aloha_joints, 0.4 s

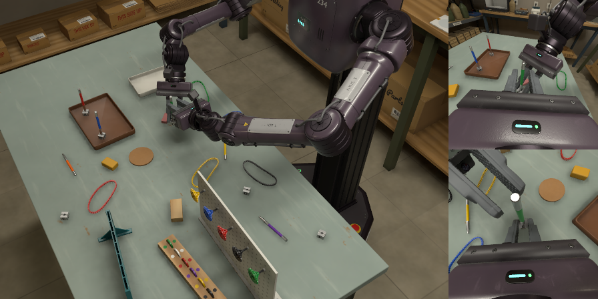R joints 6 42 -9 100 -65 -19 38, 501 -205 67, 39 52 -76, 80 -60 0, 19. L joints 66 22 -103 82 2 17 64, 501 -179 147, 12 -96 -26, -99 -12 0, 23. Torso joints 773. Base. Camera 977 905 1191, -35 -59 -73, -85 53 -1
[1.147, 0.378, -1.791, 1.434, 0.027, 0.291, 1.111, 0.21, 0.101, 0.725, -0.162, 1.745, -1.130, -0.338, 0.658, 0.18, 0.773, 0.000, 0.000, 0.000]

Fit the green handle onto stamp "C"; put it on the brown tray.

[1.173, 0.477, -1.817, 1.518, 0.042, 0.309, 1.112, 0.21, 0.162, 0.702, -0.145, 1.633, -1.050, -0.402, 0.708, 0.00, 0.773, 0.000, 0.000, 0.000]
